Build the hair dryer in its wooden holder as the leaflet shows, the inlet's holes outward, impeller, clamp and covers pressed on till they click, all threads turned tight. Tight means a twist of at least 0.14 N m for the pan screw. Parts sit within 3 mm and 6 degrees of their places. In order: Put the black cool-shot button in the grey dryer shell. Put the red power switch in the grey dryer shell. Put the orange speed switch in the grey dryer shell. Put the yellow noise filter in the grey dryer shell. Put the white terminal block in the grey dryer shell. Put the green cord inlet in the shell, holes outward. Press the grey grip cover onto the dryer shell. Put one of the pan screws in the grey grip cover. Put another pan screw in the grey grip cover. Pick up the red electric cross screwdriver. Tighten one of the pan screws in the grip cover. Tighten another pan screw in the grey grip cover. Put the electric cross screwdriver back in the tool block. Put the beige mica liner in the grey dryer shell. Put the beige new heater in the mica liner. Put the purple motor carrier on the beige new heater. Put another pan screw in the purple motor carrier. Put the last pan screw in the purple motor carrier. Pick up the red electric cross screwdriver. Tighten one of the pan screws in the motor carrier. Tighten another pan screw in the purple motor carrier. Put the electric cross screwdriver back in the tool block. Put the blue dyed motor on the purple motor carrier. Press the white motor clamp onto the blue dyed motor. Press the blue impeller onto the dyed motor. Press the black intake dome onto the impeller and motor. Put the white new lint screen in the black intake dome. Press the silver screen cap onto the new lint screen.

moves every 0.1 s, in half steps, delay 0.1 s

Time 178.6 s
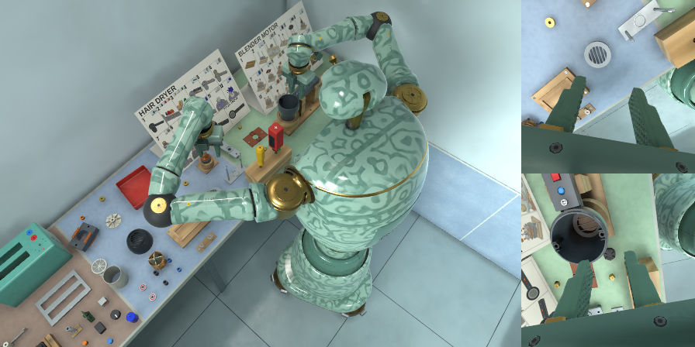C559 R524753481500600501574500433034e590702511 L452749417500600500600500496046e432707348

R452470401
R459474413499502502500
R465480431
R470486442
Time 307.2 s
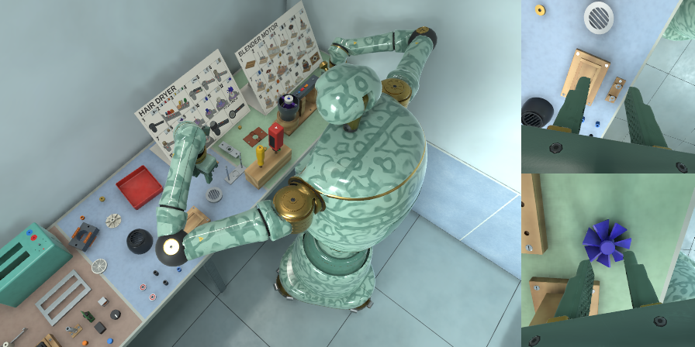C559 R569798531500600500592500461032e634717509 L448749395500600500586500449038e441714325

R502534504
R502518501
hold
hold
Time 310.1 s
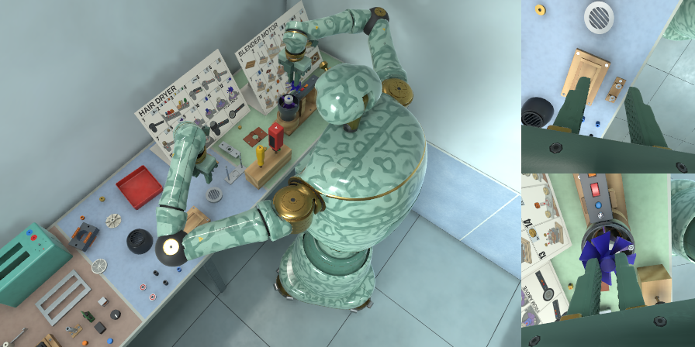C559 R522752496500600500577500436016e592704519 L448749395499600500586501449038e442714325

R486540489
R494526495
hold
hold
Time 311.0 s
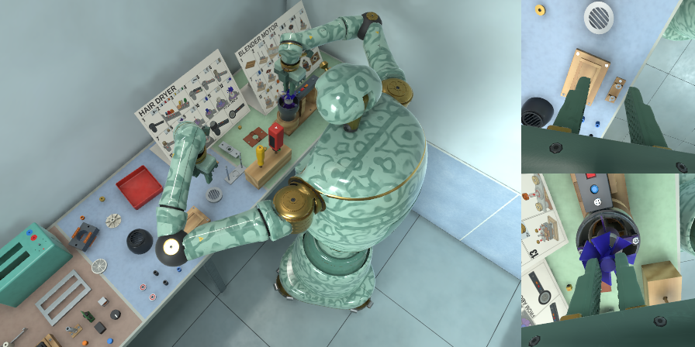C559 R519760493500600500575500434016e587709519 L448749395500600500586500449038e442714325

hold
R500504500
R500500500
hold
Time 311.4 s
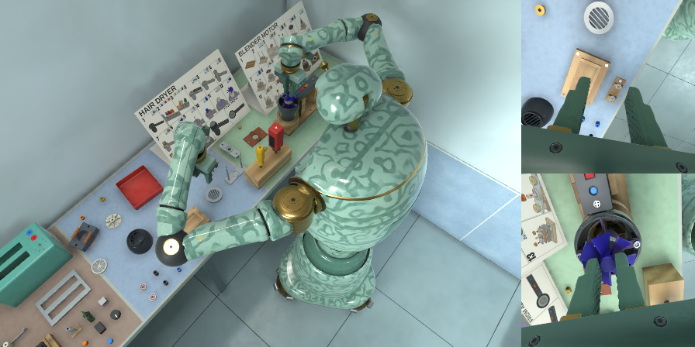C559 R519762493500600500575500434016e587710519 L448749395500600500586500449038e442714325

R501500498
R501508498
R501514498
R500510500
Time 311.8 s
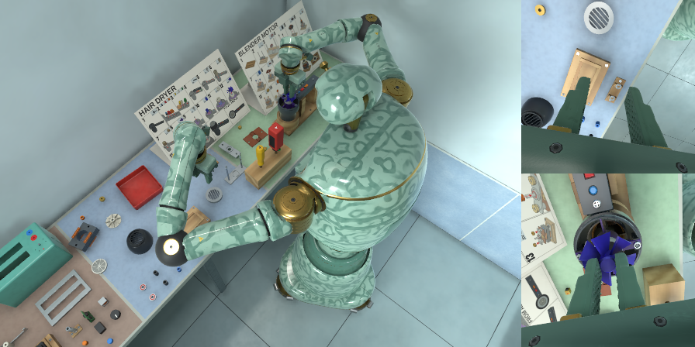C559 R519763493500600500575500434016e587710519 L448749395499600500586501449038e442714325

hold
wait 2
R502510501
R502518501
R502524501
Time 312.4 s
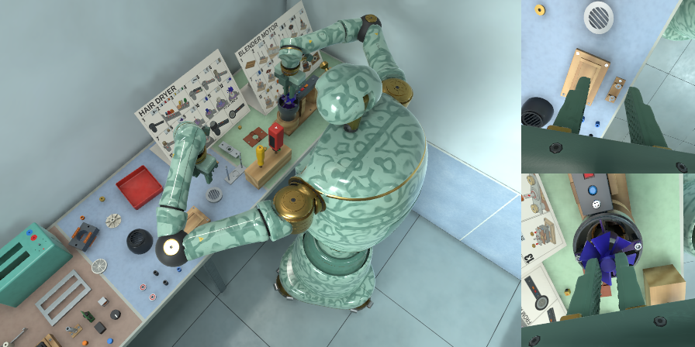C559 R519764493499600500575500434016e587711519 L448749394499600500586501449038e442714325

R502530501501500498500
R502532501
R502528501
R502514501
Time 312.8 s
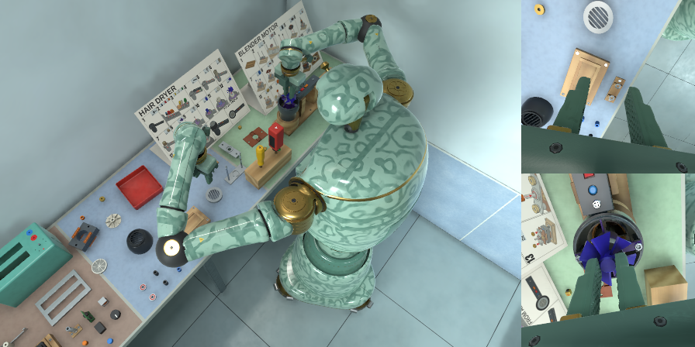C559 R519764493499600501575501434016e587711519 L448749394499600500586501449038e442714325

R502504501
R502500501
hold
hold
hold
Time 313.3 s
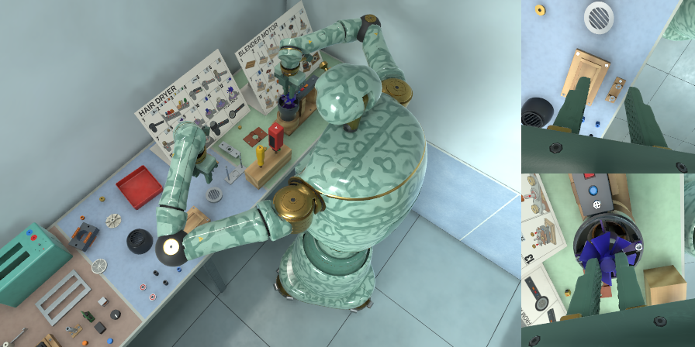C559 R519764493500600501575500434016e587711519 L448749395499600500586501449038e441714325

R501500498500500500514 L479508488500500500540
L453520475500498500540
R500498500 L425532459500498500540
R500494500 L405540448500498500526
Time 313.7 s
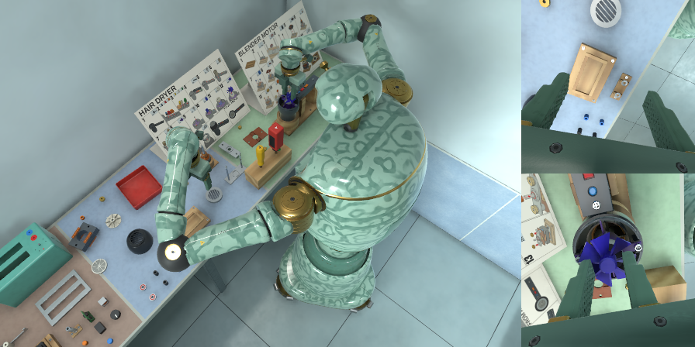C559 R519764493500600500575500434030e587711519 L441752391500600500587500450083e443715322

R504478501 L395544442
R510458503 L393544441500498500500
R525452510 L392544440
R539454516 L392544440500496503500
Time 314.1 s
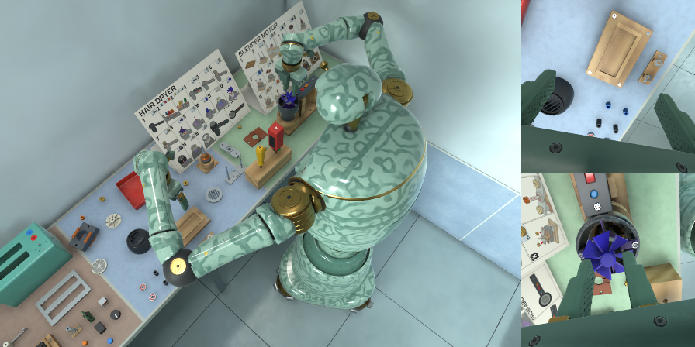C559 R521758494500600501575501434030e588708519 L418761379501600500587499451104e446720314

R547460518 L393544441
R550466521 L395546442500498503500
R550472521 L401552447499498502500
R546478520 L413556455
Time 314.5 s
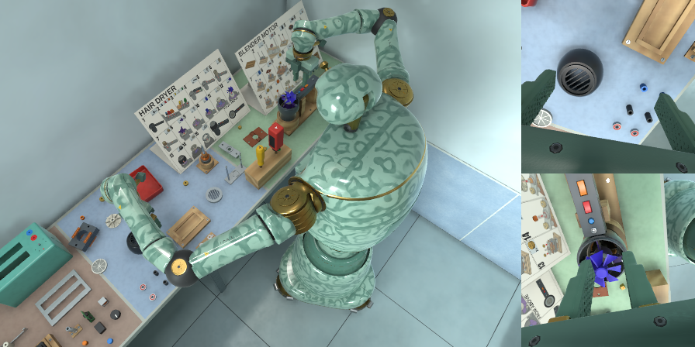C559 R531750498499600501575501434030e599704519 L395771367501600500588499453104e446723315

R543492517 L436560468500498503500
R537504515 L458560479
R522504508 L478556489
L488550496
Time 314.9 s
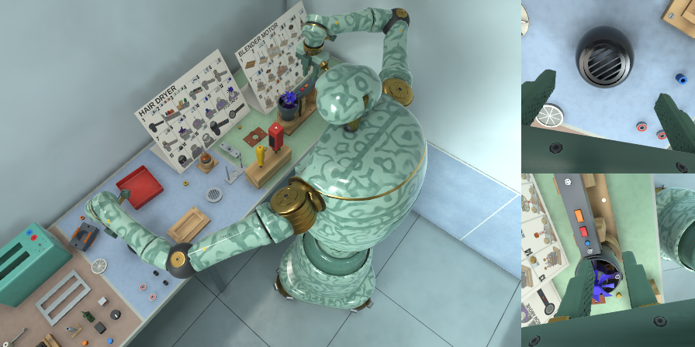C559 R539749502499600501575501434030e609704518 L383784360501600500589499454104e444729321

L494532498
R500500500
L502500501
hold
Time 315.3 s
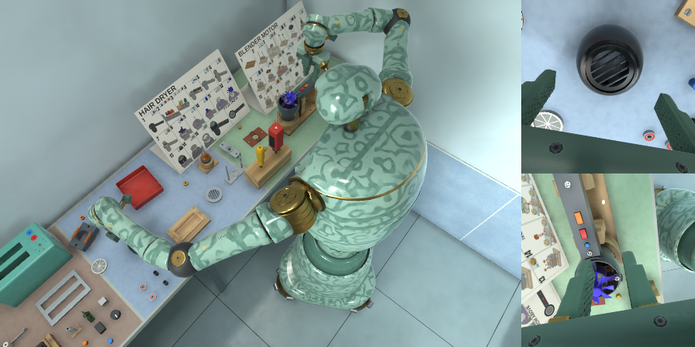C559 R539749502500600501575501434030e610704518 L382790360500600500589500454104e444732323

hold
hold
L504510508
L507522514
L507530514
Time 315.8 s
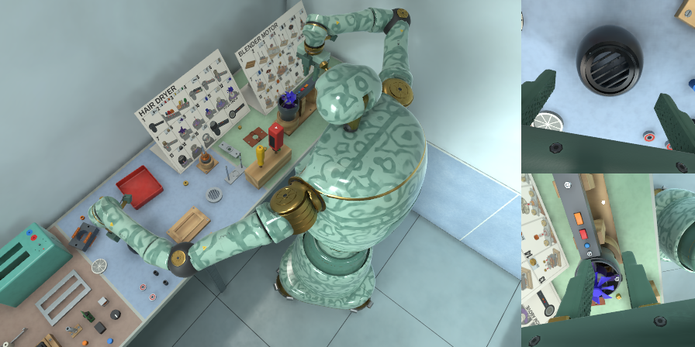C559 R539749502500600501575501434030e610704518 L382791361500600500589500454104e444732323

L504532508
L502538504
L500544500
L501542498
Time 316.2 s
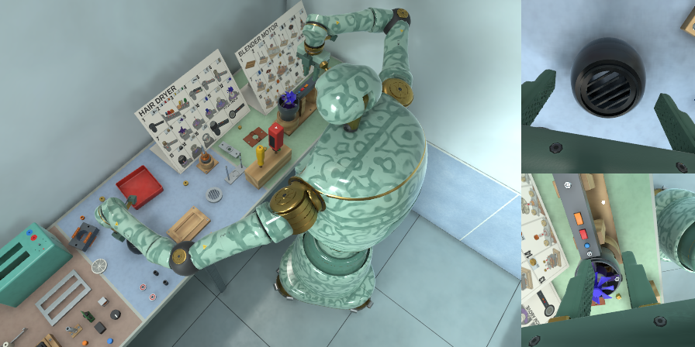C559 R539749502500600501575501434030e610704518 L383798363500600500589500454104e445735325

L501536498499500502500
L500520500
hold
hold
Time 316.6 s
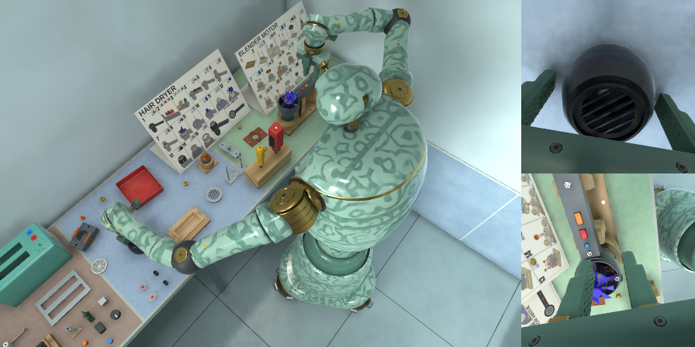C559 R539749502500600501575501434030e610704518 L383806363500600500589500454104e445738327

hold
L501500498500500500481
hold
hold
hold
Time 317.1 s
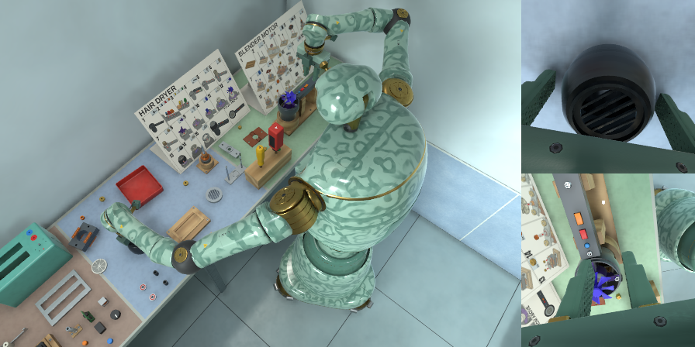C559 R539749502500600501575500434030e610704518 L383806363500600500589500454104e445738327

hold
hold
hold
hold
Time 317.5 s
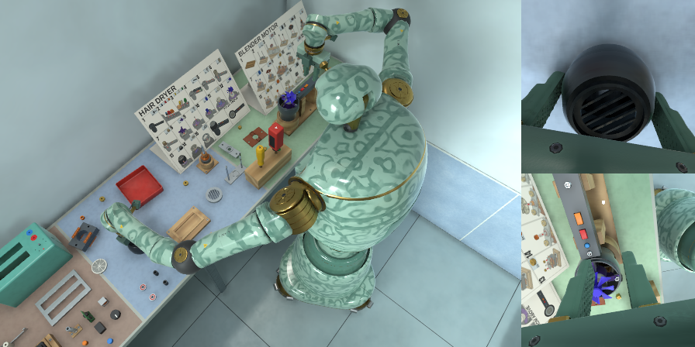C559 R539749502500600501575500434030e610704518 L383806363500600500589500454087e445738327

L502488501
L502472501
L500446500
L500418500
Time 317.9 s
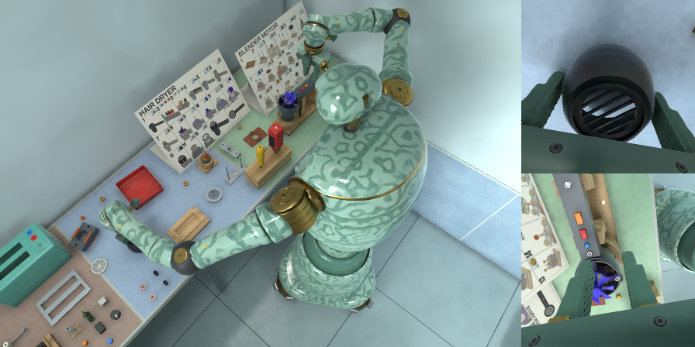C559 R539749502500600501575500434030e610704518 L383802363500600500589500454086e445737326

L506398508
L519390521501502498500
L534400541500506500500
L552422566500510500500
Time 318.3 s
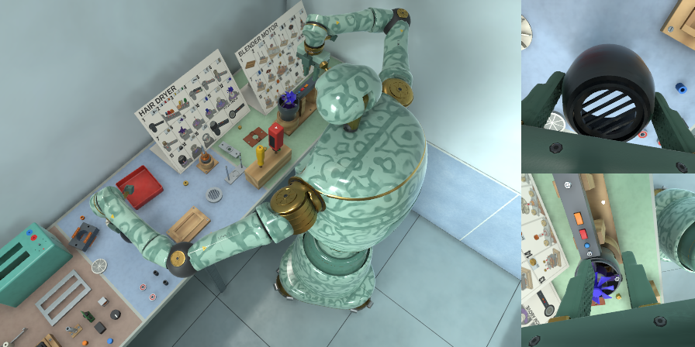C559 R539749502500600501575500434030e610704518 L386780366499600500588501453086e444730322

L565448584500510497500
L572468595500512497500
L577478599498512499500
L578480600501512498500
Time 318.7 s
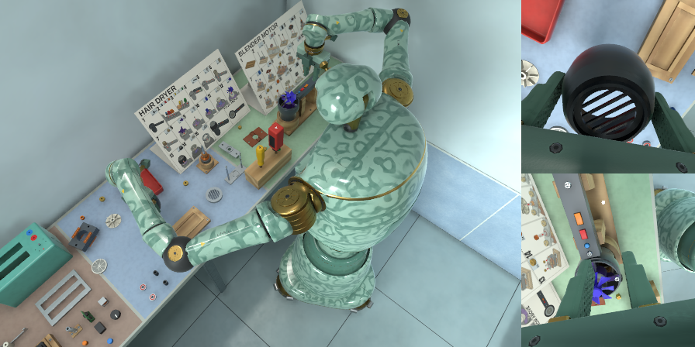C559 R539749502500600501575500434030e610704518 L400770384499600500584501446086e443727325

L577480599501514498500
L577482599501514498500
L575482600501512498500
L577480599500512500500
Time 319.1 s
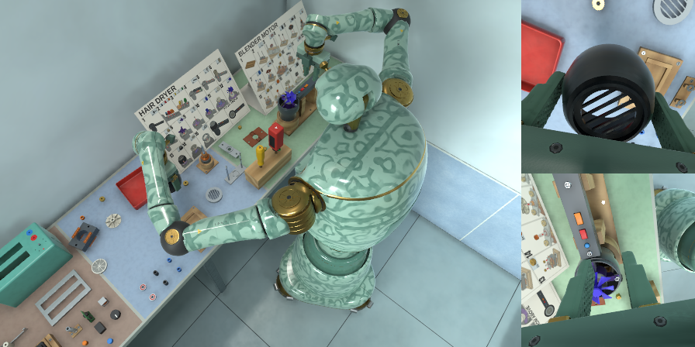C559 R539749502500600501575500434030e610704518 L416766405499600500579501438086e440726335

L575478598500512500500
L576480596501512498500
L575480598501512498500
L575480598500514500500
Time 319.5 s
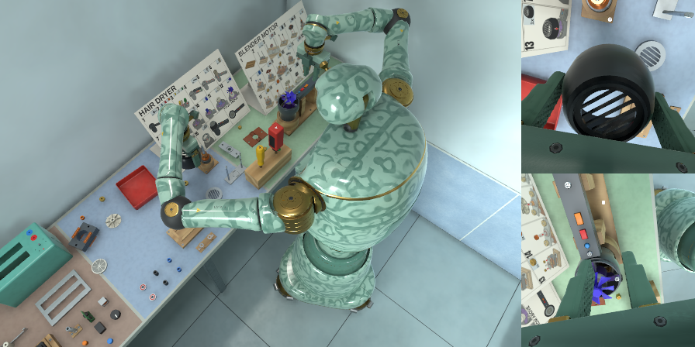C559 R539749502500600501575500434030e610704518 L432762426500600500573500432086e438723353

L574478596500514500500
L575478595501512498500
L575480595501512498500e531490598
L576480596502512501500e541492601
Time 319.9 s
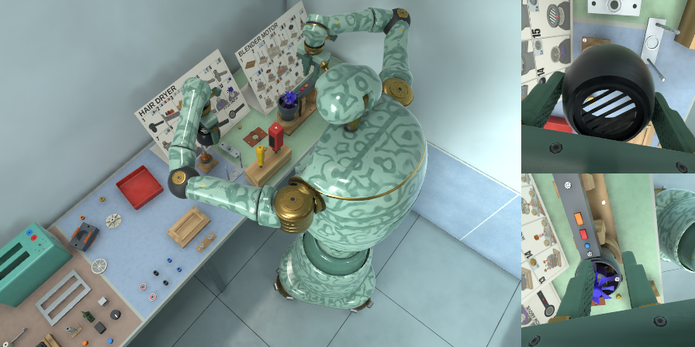C559 R539749502500600501575500434030e610704518 L449758447500600499566499425086e441718374

L574480596502512501500
L573478594502512501500
L564482580503510500500
L547486562503508500500
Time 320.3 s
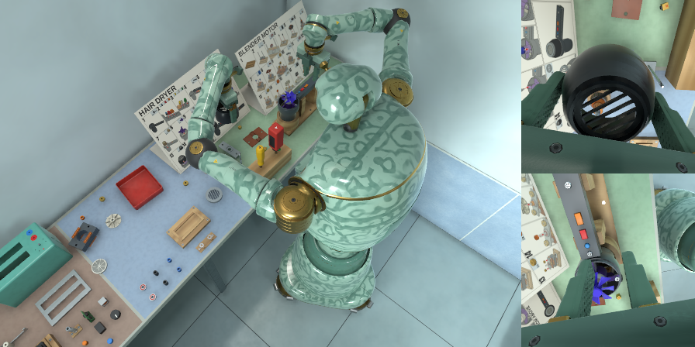C559 R539749502500600501575501434030e610704518 L465754467500600499559500419086e452715395

L529492537503506500500
L511496514
hold
hold
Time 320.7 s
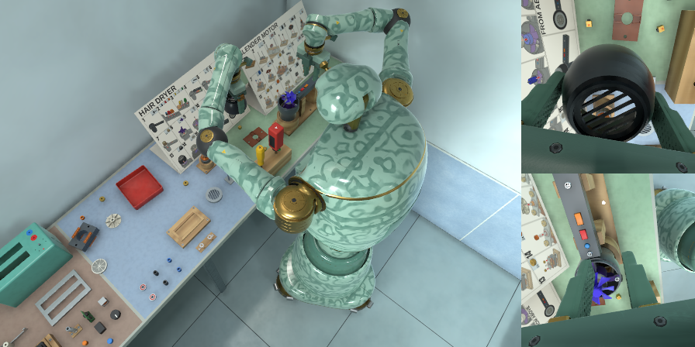C559 R539749502500600501575501434030e610704518 L470752474500600500556500417086e459713404

hold
B500501497
B499505487
B497511472
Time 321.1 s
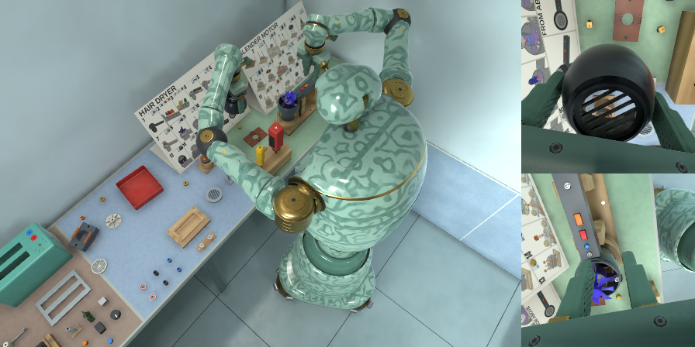C559 R540749502500600501575500434030e610704517 L470752475500600500556500417086e459714404

B495517458
B494522446
B494526437
B494528430
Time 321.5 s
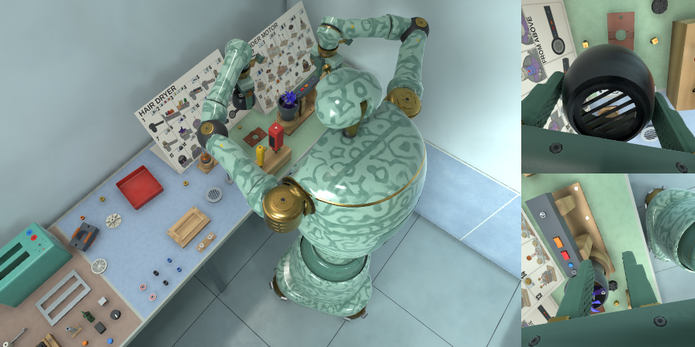C559 R553749498500600501565500424030e622704506 L480752480500600501544500410086e459714410

B494529427
B493529427
B493528430
L501498498 B494525436
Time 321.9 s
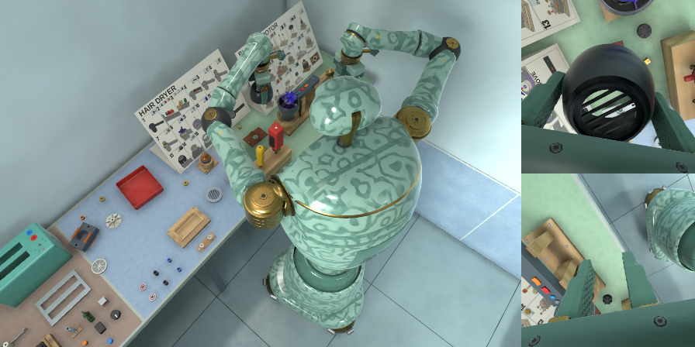C559 R571749487500600501547501412030e641705481 L497752486500600500523500403086e461714422

B495522446
B496517458
B497511471
B499505485
